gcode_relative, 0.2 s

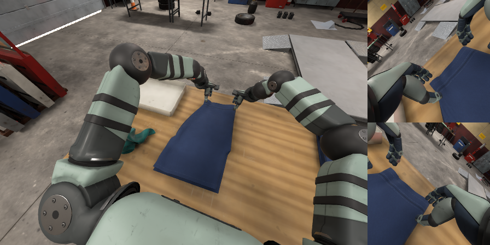R 644 -71 877, -12 20 -97, 99 8 -11, 42, tips 13 12 105, 17 67 105, 3 67 105, -10 67 102. L 647 74 881, -12 -20 -97, -99 9 10, 41, tips 13 -12 105, 17 -66 106, 3 -67 106, -11 -68 102. Base. Head 20 55. Camera 122 24 1372, 54 20 -82, 34 -94 0

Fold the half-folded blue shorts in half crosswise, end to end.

T1 G91 G1 X0.9 Y0.2 Z-0.8 A0.0 B0.0 C0.0 S42.2
T2 G91 G1 X1.0 Y0.3 Z-0.9 A0.0 B0.0 C0.0 S41.4
M100 (base) -0.3 0.0 0.0
